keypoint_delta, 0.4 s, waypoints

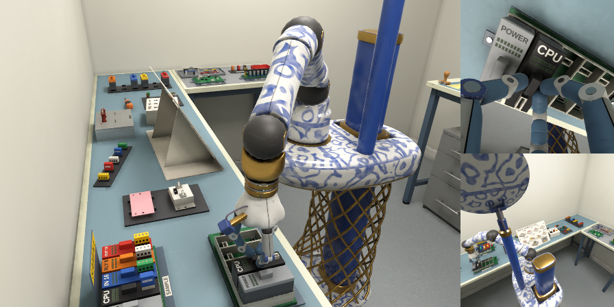R 53 491 534, -2 100 -1, -28 0 96, 12, tips 0 -20 144, 8 8 142, -7 8 142. Base. Camera 578, 0 45 89, 100 0 0

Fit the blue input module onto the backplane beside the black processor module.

R497480504503499487495499514t500498502i509504503m489504504
